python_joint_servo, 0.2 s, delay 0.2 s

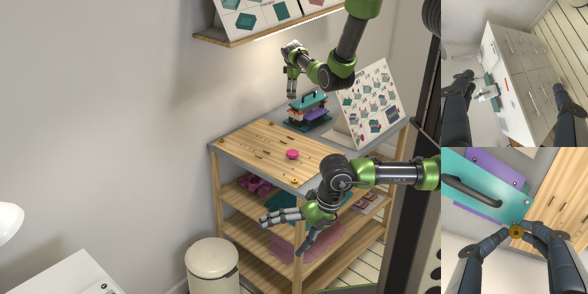R joints 78 14 79 -23 -63 -140, 154 -741 163, 2 4 -100, 40 92 4, 18, tips 0 -17 145, 12 17 146, -12 18 146. L joints -5 -26 121 0 -85 0, 416 191 198, 76 -7 -65, -64 6 -76, 126, tips 0 75 145, 12 -74 147, -12 -74 147. Torso joints 838. Base. Camera 622 999 996, -6 -85 -52, -99 10 -6
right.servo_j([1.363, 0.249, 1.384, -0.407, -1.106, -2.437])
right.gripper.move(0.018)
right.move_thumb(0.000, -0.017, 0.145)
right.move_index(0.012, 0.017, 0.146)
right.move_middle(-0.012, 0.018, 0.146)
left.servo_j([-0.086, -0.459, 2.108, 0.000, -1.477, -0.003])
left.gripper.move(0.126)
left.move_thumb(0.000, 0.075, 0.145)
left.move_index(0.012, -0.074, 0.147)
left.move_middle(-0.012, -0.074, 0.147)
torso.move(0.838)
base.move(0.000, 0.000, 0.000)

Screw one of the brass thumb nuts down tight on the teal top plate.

right.servo_j([1.368, 0.255, 1.357, -0.390, -1.070, -2.470])
right.gripper.move(0.002)
right.move_thumb(0.000, -0.012, 0.144)
right.move_index(0.012, 0.013, 0.145)
right.move_middle(-0.012, 0.014, 0.145)
left.servo_j([-0.084, -0.459, 2.108, 0.000, -1.477, -0.004])
